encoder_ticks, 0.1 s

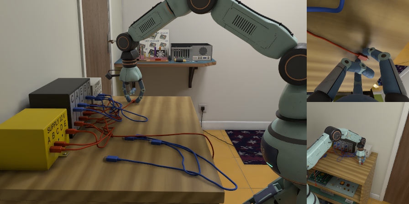R joints 25 41 72 -1 57 85, 524 -281 835, -3 -9 -100, -32 -94 10, 32, tips 0 28 103, 18 11 147, -19 11 147. Torso joints 185. Base. Camera 405 944 1160, 2 -96 -26, -100 -2 -1
2333,2513,2863,2033,2700,3010,32,0,28,103,18,11,147,-19,11,147,185,0,0,2048

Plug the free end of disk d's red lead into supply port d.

2333,2513,2862,2033,2700,3009,22,0,28,103,9,5,147,-10,6,148,185,0,0,2048
